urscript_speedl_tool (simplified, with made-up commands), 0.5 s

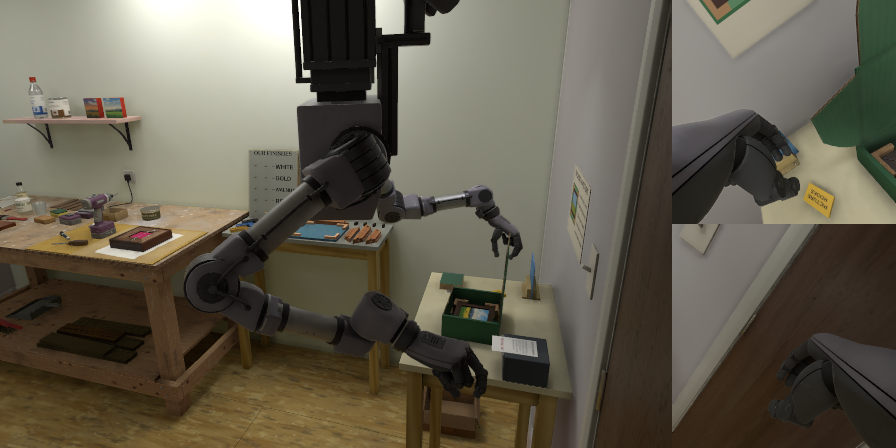R 224 589 735, 38 91 -18, 83 -42 -37, 28, tips 15 26 125, 22 68 125, 5 68 125, -11 40 66, -27 38 59. L 562 643 1501, -6 100 -7, -93 -4 36, 31, tips 15 -24 124, 22 -69 125, 5 -70 125, -11 -40 66, -27 -37 60. Base. Camera 811, -1 32 95, 100 4 0

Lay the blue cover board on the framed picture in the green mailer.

right: speedl(in_tool([0.000, 0.000, 0.000, 0.00, 0.00, 0.00]), a=5)
right: rq_move(181)
right: set_thumb([0.000, 0.000, 0.000])
right: set_index([0.000, 0.000, 0.000])
right: set_middle([0.000, 0.000, 0.000])
right: set_ring([0.000, 0.000, 0.000])
right: set_little([0.000, 0.000, 0.000])
left: speedl(in_tool([-0.120, -0.169, -0.058, 0.07, -0.12, -0.02]), a=5)
left: rq_move(198)
left: set_thumb([-0.001, 0.001, -0.001])
left: set_index([-0.001, 0.001, -0.001])
left: set_middle([0.000, 0.001, 0.001])
left: set_ring([0.000, 0.000, 0.000])
left: set_little([0.000, 0.001, 0.000])
set_base([0.000, 0.000, 0.000])
